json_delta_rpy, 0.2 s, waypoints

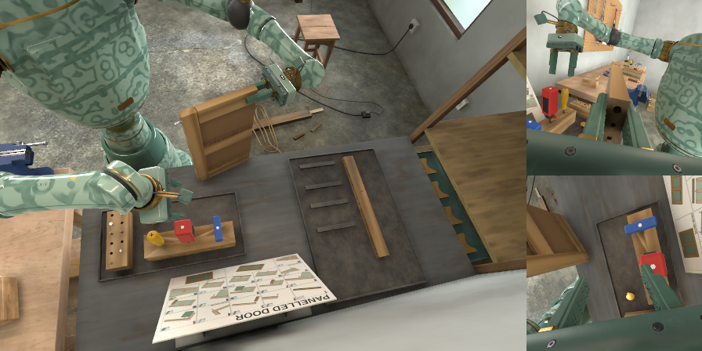R 574 -157 313, 7 36 -93, 71 -67 -20, 66. L 529 163 380, -39 -92 1, -92 39 0, 19. Base. Camera 823 -255 961, -18 40 -90, 79 61 11

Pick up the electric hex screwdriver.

{"right": {"position": {"x": 24.4, "y": -16.5, "z": -32.9}, "rotation": {"roll": -15.1, "pitch": 3.4, "yaw": 0.6}}, "left": {"position": {"x": -0.6, "y": -0.6, "z": 0.8}, "rotation": {"roll": -0.6, "pitch": 0.3, "yaw": 0.0}, "grip": 0.00}}
